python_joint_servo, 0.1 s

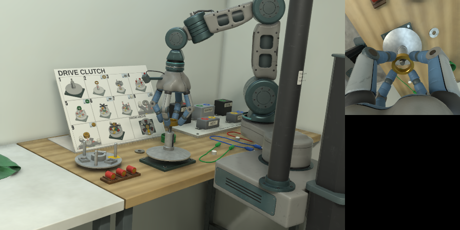R joints 13 -64 -5 125 0 60 105, 399 180 969, 0 0 -100, 58 -81 0, 46, tips 0 -32 157, 33 0 157, 0 33 157, -32 0 157. Torso joints 565. Base. Camera -763 976 1315, 80 -55 -23, -55 -83 7
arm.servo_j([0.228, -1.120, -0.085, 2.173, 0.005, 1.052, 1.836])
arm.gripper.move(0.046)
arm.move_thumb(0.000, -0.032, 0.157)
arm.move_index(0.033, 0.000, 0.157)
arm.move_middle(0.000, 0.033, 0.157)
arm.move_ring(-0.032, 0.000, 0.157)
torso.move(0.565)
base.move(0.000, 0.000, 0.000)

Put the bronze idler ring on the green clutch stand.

arm.servo_j([0.226, -1.121, -0.053, 2.213, 0.005, 0.981, 1.839])
arm.gripper.move(0.031)
arm.move_thumb(0.000, -0.021, 0.152)
arm.move_index(0.015, 0.000, 0.150)
arm.move_middle(0.000, 0.016, 0.150)
arm.move_ring(-0.014, 0.000, 0.150)
